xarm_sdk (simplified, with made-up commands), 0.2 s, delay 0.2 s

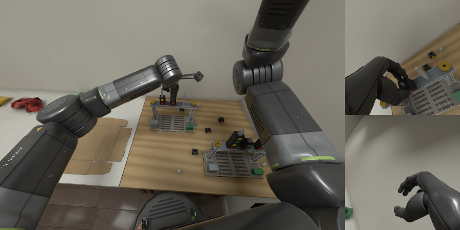R 435 -35 627, 54 49 -68, 55 41 73, 31, tips 14 23 124, 24 70 125, 6 70 125, -10 40 66, -22 39 59. L 539 -110 197, -1 0 -100, -97 23 1, 21, tips 15 -28 124, 24 -64 126, 6 -65 125, -10 -43 56, -22 -42 51. Base. Head -11 46. Camera 107 -17 583, 63 -13 -76, -19 -98 1
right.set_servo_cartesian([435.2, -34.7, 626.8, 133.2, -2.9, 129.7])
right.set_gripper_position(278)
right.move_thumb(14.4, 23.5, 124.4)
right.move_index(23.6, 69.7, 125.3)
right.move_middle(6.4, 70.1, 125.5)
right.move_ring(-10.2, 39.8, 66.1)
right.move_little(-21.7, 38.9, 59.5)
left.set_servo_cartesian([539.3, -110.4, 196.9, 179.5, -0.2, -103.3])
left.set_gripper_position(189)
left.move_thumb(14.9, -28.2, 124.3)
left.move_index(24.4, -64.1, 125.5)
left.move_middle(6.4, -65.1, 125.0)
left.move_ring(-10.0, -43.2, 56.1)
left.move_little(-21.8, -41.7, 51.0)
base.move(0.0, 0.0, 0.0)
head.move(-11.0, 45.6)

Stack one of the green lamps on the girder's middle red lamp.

right.set_servo_cartesian([435.1, -34.6, 626.9, 133.3, -2.8, 129.7])
right.set_gripper_position(281)
right.move_thumb(14.5, 23.4, 124.4)
right.move_index(23.6, 70.2, 125.3)
right.move_ring(-10.3, 39.9, 66.1)
right.move_little(-21.2, 39.4, 59.2)
left.set_servo_cartesian([539.3, -110.0, 194.4, 179.5, -0.3, -103.3])
left.set_gripper_position(215)
left.move_thumb(15.0, -26.5, 124.3)
left.move_index(24.3, -66.2, 125.6)
left.move_middle(6.6, -67.1, 125.0)
left.move_ring(-10.2, -42.6, 55.8)
left.move_little(-21.4, -41.7, 50.9)
base.move(-0.1, 0.0, 0.0)
